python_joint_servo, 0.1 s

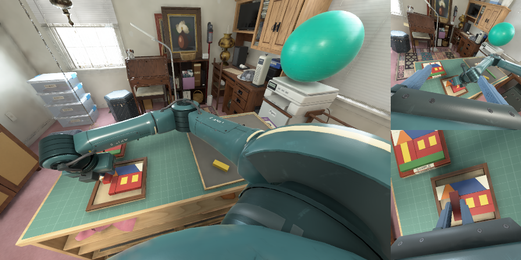R joints 80 11 -87 90 -121 97 108, 499 -12 947, 33 -17 -93, -50 -86 -2, 20. L joints 50 40 -1 111 -83 86 -10, 466 192 1246, 42 -85 -33, -88 -46 8, 110. Torso joints 414. Base. Head -43 39. Camera 92 -58 1353, 57 -53 -63, -68 -73 0
right.servo_j([1.402, 0.187, -1.523, 1.576, -2.107, 1.694, 1.887])
right.gripper.move(0.020)
left.servo_j([0.881, 0.699, -0.019, 1.935, -1.454, 1.499, -0.169])
left.gripper.move(0.110)
torso.move(0.414)
base.move(0.000, 0.000, 0.000)
head.move(-0.752, 0.679)

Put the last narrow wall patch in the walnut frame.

right.servo_j([1.394, 0.057, -1.547, 1.429, -2.131, 1.672, 1.864])
right.gripper.move(0.010)
